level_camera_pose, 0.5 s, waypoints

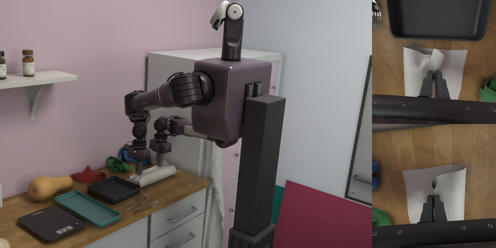R -89 766 1922, 0 100 -1, 76 0 -64, 2. L -183 766 1806, 0 100 0, -77 0 64, 6. Base. Camera 1708, 2 27 96, 100 -6 0
R478691730500600499576500436002 L454691702500600500423500564006 B500500500

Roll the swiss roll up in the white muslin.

R478691730500600500576500436003 L454691701500600501423499564005
